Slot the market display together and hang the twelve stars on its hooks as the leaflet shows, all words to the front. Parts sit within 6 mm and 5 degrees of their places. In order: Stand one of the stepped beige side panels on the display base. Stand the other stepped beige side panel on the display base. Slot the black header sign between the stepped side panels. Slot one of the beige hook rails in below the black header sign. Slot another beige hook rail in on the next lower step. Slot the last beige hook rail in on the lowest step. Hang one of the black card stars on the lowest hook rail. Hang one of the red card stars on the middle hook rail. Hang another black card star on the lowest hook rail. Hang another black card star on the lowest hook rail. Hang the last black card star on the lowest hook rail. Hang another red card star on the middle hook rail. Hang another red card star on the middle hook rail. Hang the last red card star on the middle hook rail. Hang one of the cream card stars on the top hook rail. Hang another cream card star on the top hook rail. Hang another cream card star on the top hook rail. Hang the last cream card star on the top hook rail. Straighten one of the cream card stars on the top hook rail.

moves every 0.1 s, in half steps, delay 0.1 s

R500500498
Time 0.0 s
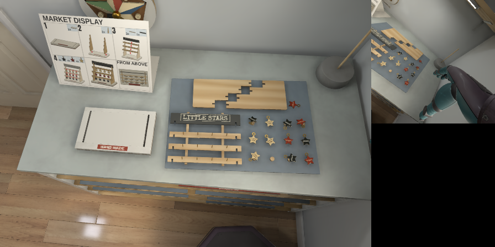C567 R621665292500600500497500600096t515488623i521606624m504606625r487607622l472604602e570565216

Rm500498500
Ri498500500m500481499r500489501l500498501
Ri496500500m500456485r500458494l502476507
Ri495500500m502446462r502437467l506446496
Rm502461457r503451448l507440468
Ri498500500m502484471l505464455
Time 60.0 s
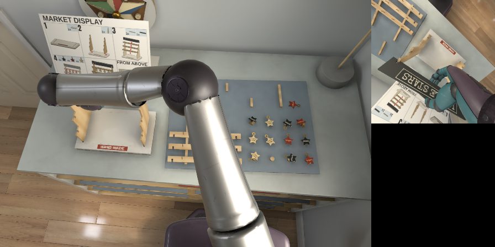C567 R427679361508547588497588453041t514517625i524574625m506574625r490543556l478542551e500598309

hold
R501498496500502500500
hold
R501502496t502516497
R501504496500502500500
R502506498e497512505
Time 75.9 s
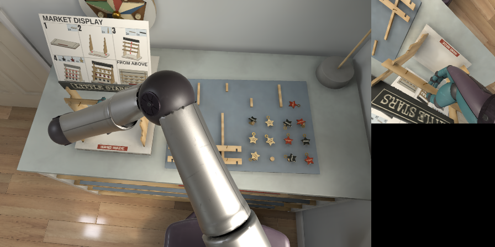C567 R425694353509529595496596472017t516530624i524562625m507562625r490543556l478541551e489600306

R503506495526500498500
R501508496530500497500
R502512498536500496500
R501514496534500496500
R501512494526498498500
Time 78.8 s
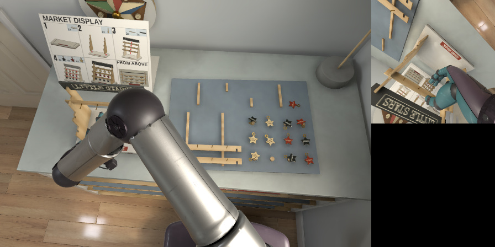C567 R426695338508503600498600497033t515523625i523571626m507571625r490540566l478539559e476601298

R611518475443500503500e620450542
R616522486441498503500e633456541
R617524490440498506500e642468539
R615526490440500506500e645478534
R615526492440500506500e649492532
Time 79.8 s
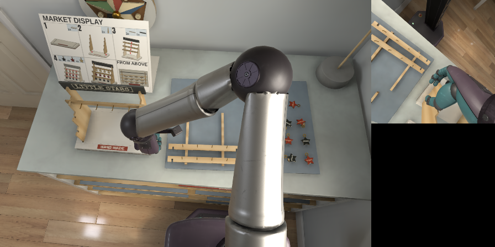C567 R471708330505575566495567426033t515523625i523571626m507571625r490540566l478539559e529592311

R614530496439500504500e630576503
R614530496439498504500
R614532496441498503500
R616538496442498505500
R614548496442498505500
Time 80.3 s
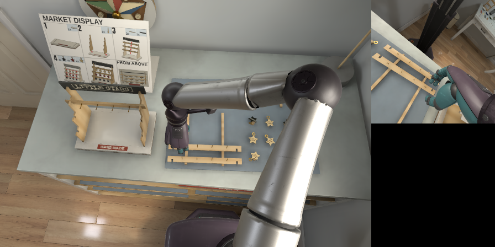C567 R494715329502595530495530405033t515523625i523571626m507571625r490540566l478539559e555606312

R600560496448498504500
R573574496462500503500e522588505
R542574496478500501500e502576510
R520562497e499556506
R508542498
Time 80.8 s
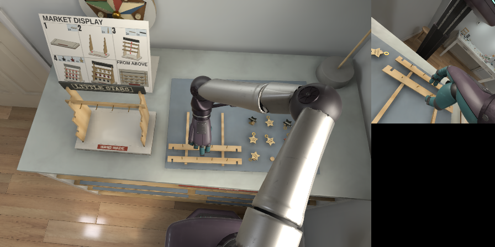C567 R510729327499600500495500400033t515523625i523571626m507571625r490540566l478539559e564623312

R503524497
R502512498
hold
hold
hold
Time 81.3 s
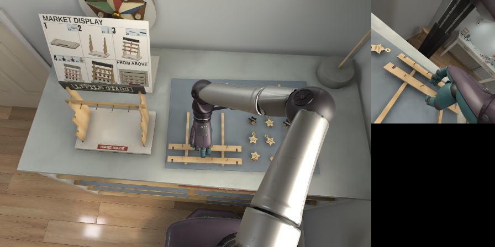C567 R511733327500600500495500400033t515523625i523571626m507571625r490540566l478539559e564628313

R500510498
R499520496
R499528496
R499528496
R502520498
R502514498
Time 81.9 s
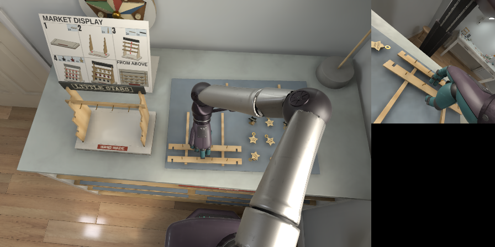C567 R511737327500600500495500400033t515523625i523571626m507571625r490540566l478539559e563630313

hold
Rm499500500
hold
R502502498502500500500
hold
Rm500501501
hold
Rt500506500i500494500m500496501
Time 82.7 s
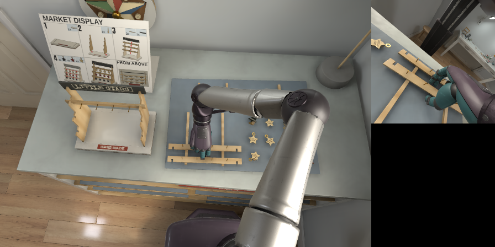C567 R511738327500600500495500400033t515523625i523571626m506570625r490540566l478539559e562631313

R500502498
Rt500506500i500494500m500495500
Rt500505500i500494500m500494500
Rt500505500i500494500m500495500
Rt500501500i500498500m500499500
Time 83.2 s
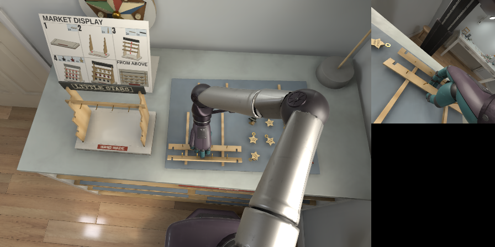C567 R511739327500600500495500400019t515529625i524563626m506564626r490540566l478539559e562632313

Rt500507498i500497499m500498499r500500499l501500500
Rt501513496i499494498m500496498r500500497l501500498
Rt501516495i499492497m500494497
Rr500500497l501500497
R502496498t501516495i499491497m499493497r500500497
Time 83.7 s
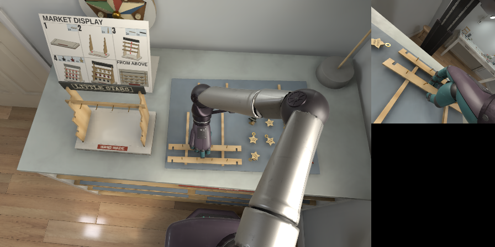C567 R511739327500600501495501400017t515531624i524563626m507563625r490540564l479539557e562632313

R502490498r500500497l500500498
R500476498r500500497l500500498
R499458496
R486438491504500499500t502516495r500501497l500501498
R465420479512500499500e505438493
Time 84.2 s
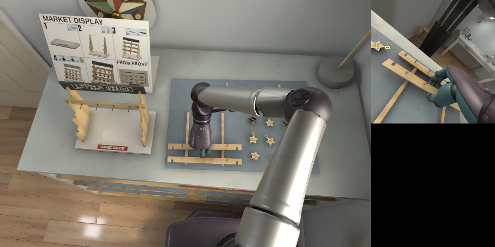C567 R511735327500600501495501400017t515531624i524562626m506563625r490540560l479540554e563629313

R432414462522500499500r500501498l500501498
R401414443533502499500
R375418430540502497500r500501498l500501498
R361424423544502496500
R354428427549502497500e386400506
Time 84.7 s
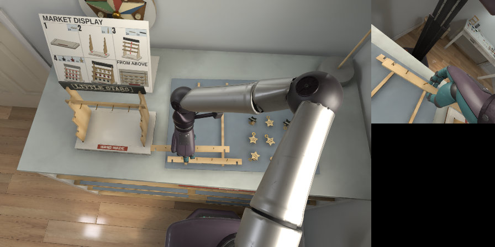C567 R494718319502598520495520402017t515531624i524562626m506563625r490542556l478541551e559613312

R350430436551502499500
R346432453553502498500
R342434473553502498500
R341440495555500498500e323436469
R340444518555502498500e329458463
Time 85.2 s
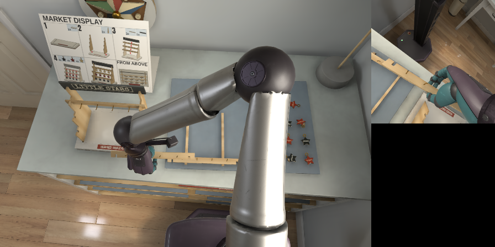C567 R462704310505584554495554416017t515531624i524562626m506563625r490542556l478542551e530593312

R345450540557502497500e339480459
R347454556555502498500e347498457
R360470577553500498500e362520464
R380492601547500498500t503515495i498490497r499501500e384542477
R417518613536500498500e417558494
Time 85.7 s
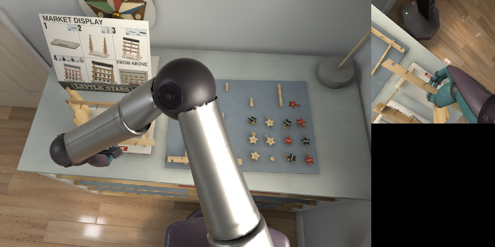C567 R431694322507558581495581442017t515531624i524562626m506563625r490542556l478542551e498588304

R455536609522500499500
R487540587
R504534563
R509524539502500500500
R505514521
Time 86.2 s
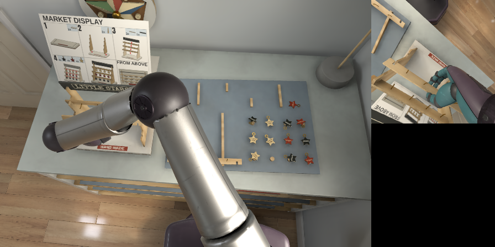C567 R423700340508547588496588453017t516531624i524562626m506563625r490543556l478542551e487598304

R502506510
R503502503
hold
hold
hold
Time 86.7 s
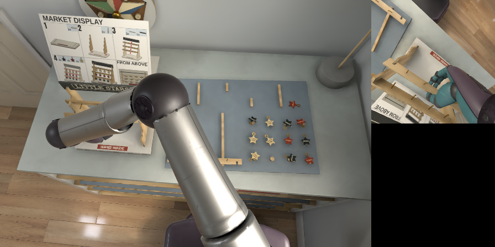C567 R423702343508547588496588453017t516531624i524562626m506563625r490543556l478542551e487600305

hold
R504502499
R505508503
R505510503
R504510501
R506506499
R507504496
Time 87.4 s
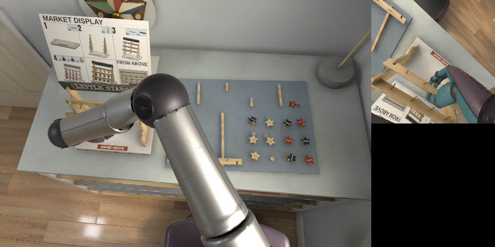C567 R423703344508547588496588453017t516531624i524562626m506563625r490543556l478542551e487601305

R511500495
R512500497
R507500496
R503502497
R500504498
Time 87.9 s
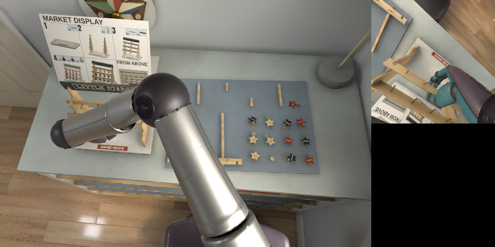C567 R424704343508547588496588453017t515530624i524562626m506563625r490543556l478542551e487601305

R498506498
R498506498
R497504497
hold
R500500498
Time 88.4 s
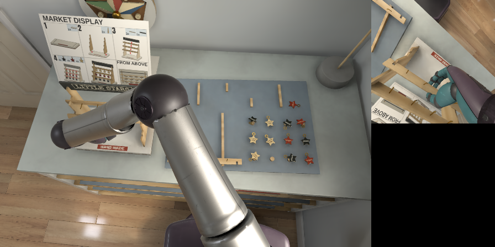C567 R424705343508547588496588453017t516530624i524562626m506563625r490543556l478542551e486602305

Rt501516496m501494498
hold
hold
hold
R502500498
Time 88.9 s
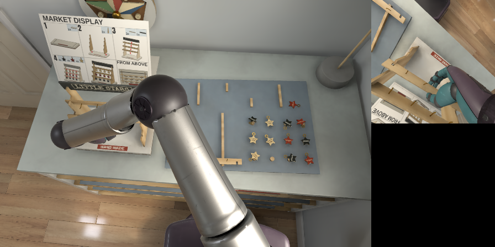C567 R424706344508547588496588453017t515530625i524562626m507563625r490543556l478542551e486602305

R502504498
hold
R502504500
R502502502
R502502502502500500500
R502502502508500498500
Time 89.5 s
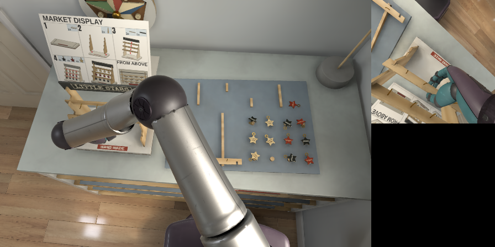C567 R423707344508547588496588453017t515530625i524562626m507563625r490543556l478542551e486603305

R502502500516500498500e480506492
R502504500526500498500
R504506499532500497500
R502508498532500497500
R503508497528500498500
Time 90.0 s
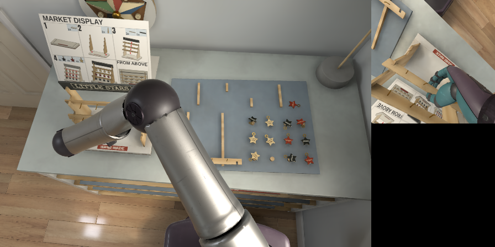C567 R423707344509536593497593464017t515530625i524562626m507563625r490543556l478542551e482603303

R502506498526500498500
R503506497526500498500
R502508498530500497500
R499510496534500496500
R499512496532500497500
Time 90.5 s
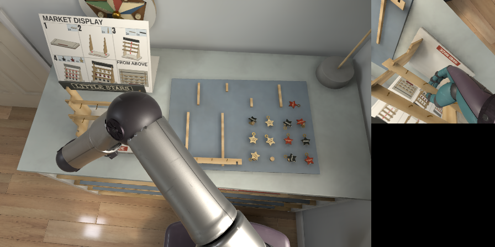C567 R424708344509517598499599483017t515530625i524562626m507562625r490543556l478542551e474605298

R501510494526500498500t503516495
R501506496516500498500
R503504495
R503502495
hold
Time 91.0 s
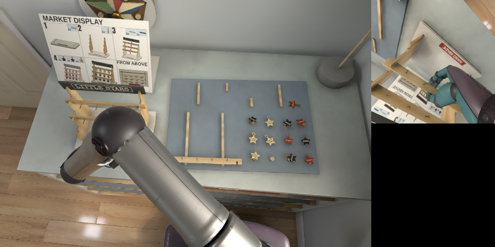C567 R423710344509500600500600500017t516530625i524562626m507562625r490543556l478542551e467610294

hold
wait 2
Rt501508498i499495499m499497499
Rt499500500i500499500m500499500
Rt500498500i500502500m500502500
R502498498t500496500i500504500m501504500
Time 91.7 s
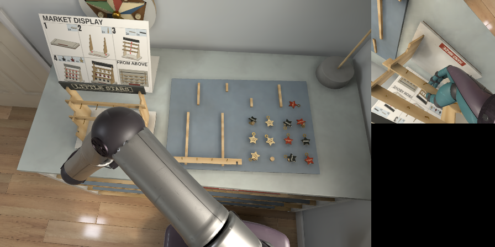C567 R423710344509500600500600500019t516529625i524563626m507563626r490543556l478542551e467610294

Rt500493499i500509499m500509499r500499502l500499501
Rt500494500i500507500m500506500r501497503l501498505
Rt500497500i500504500m499503500r500498506l500499504
Rr500499504l501498504
R501498496t499501500l501499504
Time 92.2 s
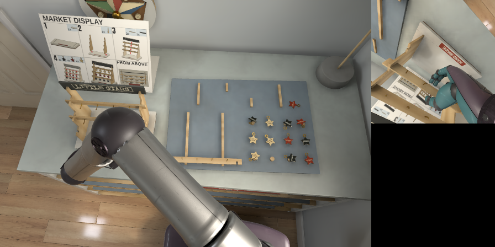C567 R423710344509500600500600500034t516522625i524571626m507571625r490540561l478540555e467610294

R502498489r500500502l501499504
R499498476r500500502e498504498
R499496459r500500502
R500490436r500500502
R505480415496500501500r500500502
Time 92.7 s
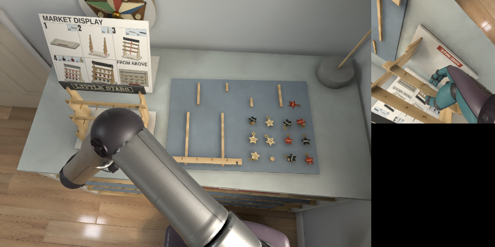C567 R423710340509500600500600500033t515523625i524571626m507571625r490540564l479539559e466610294

R527478410484500502500
R561484425468500503500e550438519
R593494448454500504500e588430543
R610502469446500504500e614432558
R616506479442500505500e628438557
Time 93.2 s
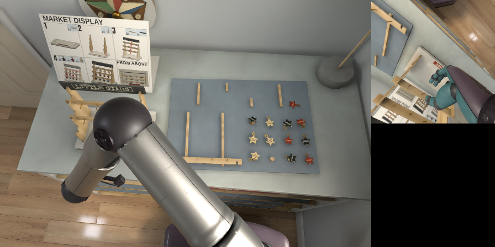C567 R432708325509518598499598482033t515523625i524571626m507571625r490540566l479539559e471601294

R617508483442500505500e636446555
R618510485440498506500e645456549
R618510487440498506500e650468544
R617510490440500506500e654482538
R617510490442500505500e662498537
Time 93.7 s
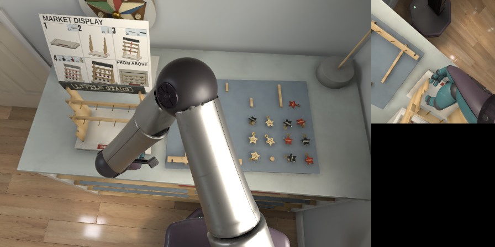C567 R456712322506556582497583444033t515523625i524571626m507571625r490540566l479539559e498590305

R617512490442500505500e670516533
R617512490442498505500e675536528
R617514490440498506500
R617514492440500506500
R617514492440500506500
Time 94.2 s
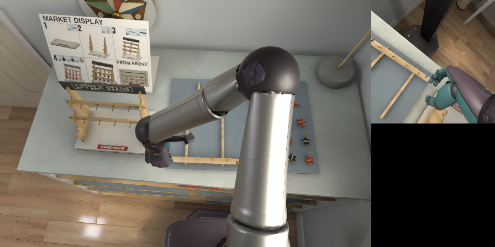C567 R479715319504585553496553415033t515523625i524571626m507571625r490540566l479539559e532592311

R615516492440500506500
R615522490442498505500
R615530490442498505500e600588489
R601546491449500503500
R574562493462500503500
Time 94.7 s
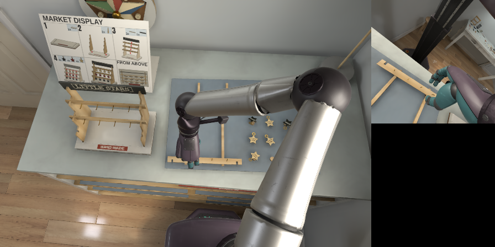C567 R503720316501599514495514401033t515523625i524571626m507571625r490540566l479539559e559607310

R544568494478500501500
R522560497490500500500
R509542496
R503524497
R502512498
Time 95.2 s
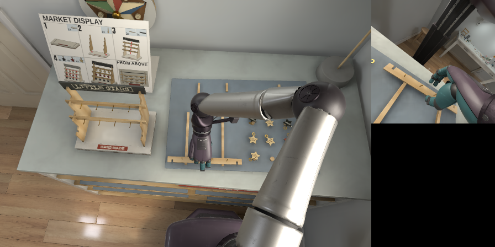C567 R510732315500600500495500400033t515523625i524571626m507571625r490540566l479539559e565621311

hold
hold
hold
R500510498
R499520496
R499528496
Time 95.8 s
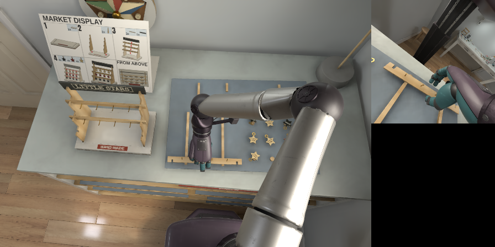C567 R510733315500600500495500400033t515523625i524571626m507571625r490540566l479539559e564622312

R499528496
R500520498
R502514498
hold
hold
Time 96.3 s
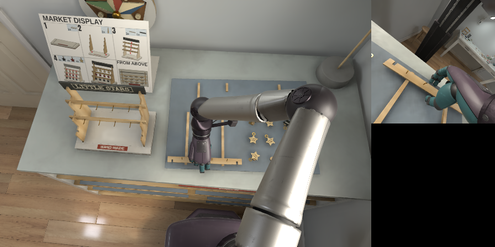C567 R510738315500600500495500400033t515523625i524571626m507571625r490540566l479539559e563625313

hold
hold
Rt500506500i500494500m500495500
hold
Rt500506500i500493500m500495500
Rt500505500i500493500m500495500
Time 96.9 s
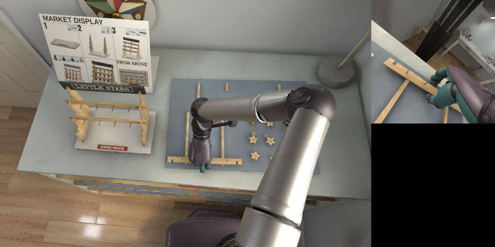C567 R510739315500600500495500400023t515528625i524566626m507566625r490540566l479539559e563626313

Rt500505500i500493500m500495500
Rt500500499i500499499m500495500
Rt501507498i499496498m500499499
R500500500t501513496i499494498m499497498r500501498l500501498
Rt502518495i499492498m499495497r500500497l501500497
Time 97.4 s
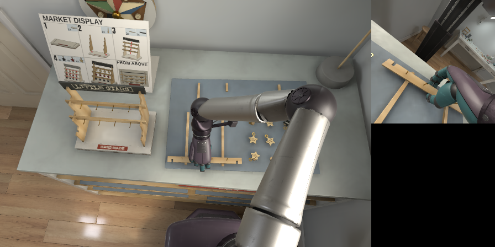C567 R510739315500600500495500400019t515529625i524562625m507563625r490540566l479539559e563626313

Rr500500497l501500497
R500496498t502515496r500500497l501501497
R502492498r500500497l501500497
R500478498i498491497r500500497l500500498
R500462498r500501497l500500498
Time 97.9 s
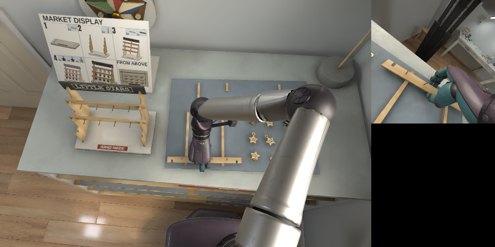C567 R510738315500600500495500400017t515530624i524562626m506563625r490540561l479539554e563626313

R487446497504500501500
R464432496512500499500
R431428495524500499500r500501498l500501499e471432500
R394432496536500498500e441426510
R370444495545502498500e411424514
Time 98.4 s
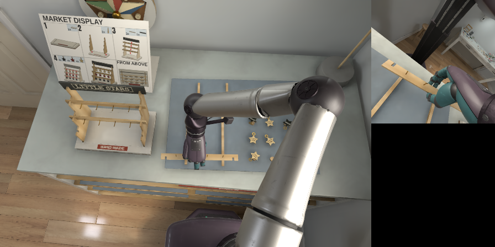C567 R503727315501600509495509400017t515530624i524562626m506563625r490541557l479540552e562616312

R353454495551502497500r499501499l500501499e379424518
R349460494552502496500e355424513
R347462494552502496500e341428504
R347462494553502498500e329432490
R347462494553502498500e324440477
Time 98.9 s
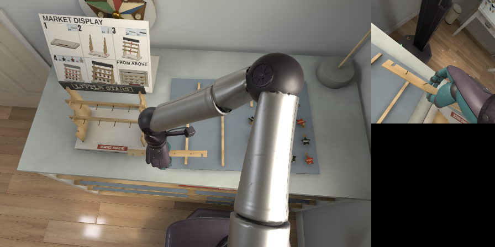C567 R474717316504590543495543410017t515530624i524562626m506563625r490542556l478541551e538601315

R349464494553502498500
R347464494553500498500
R349466496553500498500
R348466500553502498500e335498435
R358480518551502499500e353522441
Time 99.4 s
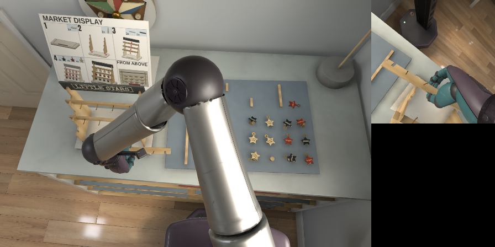C567 R442710316506569572496573431017t515530624i524562626m506563625r490542556l478541551e501591307

R375502547545502498500e377548456
R409524570534500498500e410562475
R450538579522500499500e448562498
R486538571
R504532554
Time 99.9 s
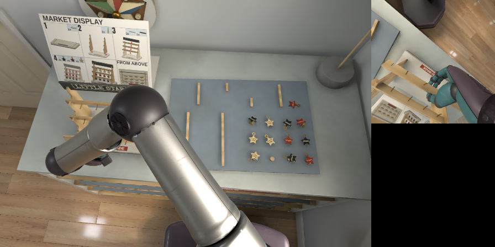C567 R421711327508548587496588452017t515530624i524562626m506563625r490542556l478541551e478599299

R508522535
R506512519
R504506509
hold
hold
